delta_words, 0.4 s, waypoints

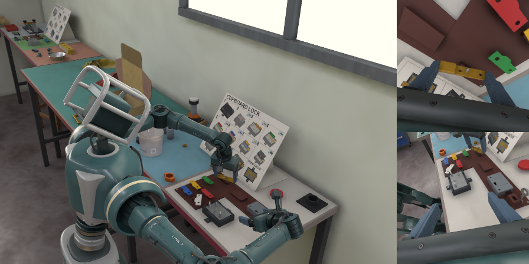R 209 868 1008, -37 50 78, 90 0 43, 89. L 139 963 1373, 12 97 21, -88 0 48, 82. Base. Camera 1024, 1 48 88, 100 -2 0

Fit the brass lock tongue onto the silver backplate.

R right 0 L right 24 up 1 near 35 tipnear 31 ccw 30 tipleft 7 close 3 B499500500
